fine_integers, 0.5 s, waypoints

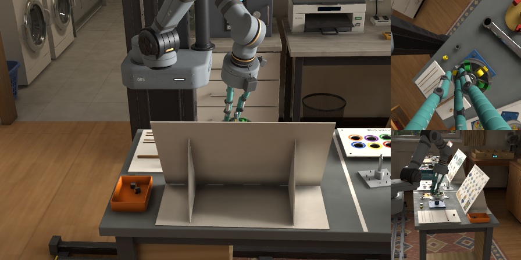R 364 283 921, -30 -17 -94, -3 99 -17, 24. Base. Camera 1819 334 1593, -89 -10 -45, -9 100 -4
36366,28295,92078,70,-28265,2454,2418,0,0,0

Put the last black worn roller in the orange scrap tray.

36249,28307,91237,78,-28284,2439,2416,0,-15,0
